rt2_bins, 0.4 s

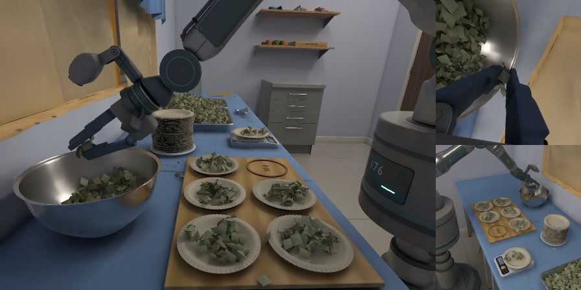R 861 66 173, 81 6 -59, 58 5 81, 13. Base. Camera 617 531 342, -6 -94 -33, -100 5 3

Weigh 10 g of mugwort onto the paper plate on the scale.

0 117 78 140 128 127 113 219 128 128 128
